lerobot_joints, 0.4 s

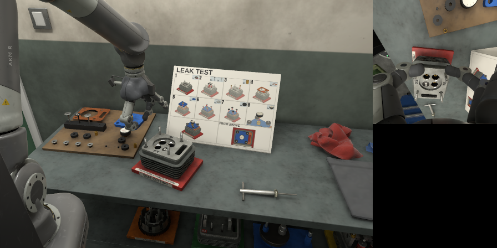R joints 9 16 -25 113 -9 62 -19, 469 -239 155, 0 0 -100, 82 -57 0, 39, tips 0 -32 158, 30 125 157, 0 30 160, -30 125 157. Torso joints 709. Base. Camera -328 -270 622, 85 -14 -52, -16 -99 0
{"j1.pos": 8.6, "j2.pos": 16.0, "j3.pos": -24.6, "j4.pos": 112.6, "j5.pos": -8.6, "j6.pos": 61.8, "j7.pos": -19.2, "grip.pos": 25, "thumb_x.pos": 0.0, "thumb_y.pos": -32.2, "thumb_z.pos": 157.8, "index_x.pos": 30.3, "index_y.pos": 124.6, "index_z.pos": 157.0, "middle_x.pos": 0.0, "middle_y.pos": 30.0, "middle_z.pos": 160.4, "ring_x.pos": -30.3, "ring_y.pos": 124.6, "ring_z.pos": 156.9, "t1.pos": 709.3, "forward.pos": 0.0, "left.pos": 0.0, "turn_left.pos": 0.0}

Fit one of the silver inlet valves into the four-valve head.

{"j1.pos": 0.9, "j2.pos": 22.4, "j3.pos": -20.5, "j4.pos": 105.3, "j5.pos": -7.7, "j6.pos": 62.8, "j7.pos": -9.0, "grip.pos": 26, "thumb_x.pos": 0.0, "thumb_y.pos": -32.0, "thumb_z.pos": 157.8, "index_x.pos": 30.3, "index_y.pos": 124.5, "index_z.pos": 157.1, "middle_x.pos": 0.0, "middle_y.pos": 30.1, "middle_z.pos": 160.3, "ring_x.pos": -30.3, "ring_y.pos": 124.2, "ring_z.pos": 156.9, "t1.pos": 709.3, "forward.pos": 0.0, "left.pos": 0.0, "turn_left.pos": 0.0}
